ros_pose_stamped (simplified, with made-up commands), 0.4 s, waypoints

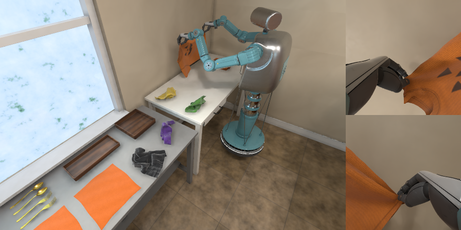R 690 -206 1195, 48 0 -88, 88 0 48, 0, tips 16 45 122, 21 55 126, 4 55 125. L 689 211 1196, 48 0 -88, -88 0 -48, 0, tips 19 -45 121, 22 -60 126, 4 -54 124. Base. Camera -271 1543 1759, 48 -59 -65, -79 -61 -4
right_pose: {position: {x: 0.6896, y: -0.2063, z: 1.1950}, orientation: {x: 0.685, y: 0.686, z: 0.173, w: 0.174}}
right_gripper: {position: 0.0000}
right_thumb: {thumb_x: 0.0156, thumb_y: 0.0453, thumb_z: 0.1222}
right_index: {index_x: 0.0213, index_y: 0.0547, index_z: 0.1255}
right_middle: {middle_x: 0.0044, middle_y: 0.0550, middle_z: 0.1248}
left_pose: {position: {x: 0.6892, y: 0.2110, z: 1.1958}, orientation: {x: -0.685, y: 0.686, z: -0.175, w: 0.176}}
left_gripper: {position: 0.0000}
left_thumb: {thumb_x: 0.0189, thumb_y: -0.0454, thumb_z: 0.1214}
left_index: {index_x: 0.0223, index_y: -0.0604, index_z: 0.1256}
left_middle: {middle_x: 0.0043, middle_y: -0.0545, middle_z: 0.1238}
base: {forward: 0.0000, left: 0.0000, turn_left: 0.000}

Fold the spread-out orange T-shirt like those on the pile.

right_pose: {position: {x: 0.6633, y: -0.2065, z: 1.1706}, orientation: {x: 0.685, y: 0.686, z: 0.173, w: 0.174}}
right_thumb: {thumb_x: 0.0204, thumb_y: 0.0775, thumb_z: 0.1029}
right_index: {index_x: 0.0194, index_y: 0.0290, index_z: 0.1121}
right_middle: {middle_x: 0.0050, middle_y: 0.0422, middle_z: 0.1181}
left_pose: {position: {x: 0.6630, y: 0.2111, z: 1.1713}, orientation: {x: -0.685, y: 0.686, z: -0.175, w: 0.176}}
left_thumb: {thumb_x: 0.0209, thumb_y: -0.0746, thumb_z: 0.1042}
left_index: {index_x: 0.0192, index_y: -0.0331, index_z: 0.1123}
left_middle: {middle_x: 0.0051, middle_y: -0.0452, middle_z: 0.1186}
